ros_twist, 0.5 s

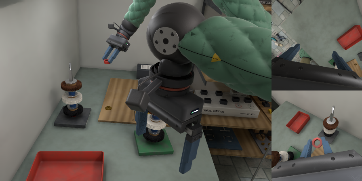R 501 -838 337, 69 11 -71, 15 -99 0, 32. L 826 -125 475, 0 0 -100, 0 -100 0, 110. Base. Camera 1091 112 777, -56 -68 -48, -79 61 6

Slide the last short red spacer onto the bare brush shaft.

right_twist: {linear: {x: 0.189, y: -0.091, z: 0.094}, angular: {x: -0.01, y: -0.01, z: 0.13}}
right_gripper: {position: 0.000}
left_twist: {linear: {x: 0.000, y: 0.000, z: 0.000}, angular: {x: 0.00, y: 0.00, z: 0.00}}
left_gripper: {position: 0.110}
cmd_vel: {linear: {x: 0.000, y: 0.000}, angular: {z: 0.000}}
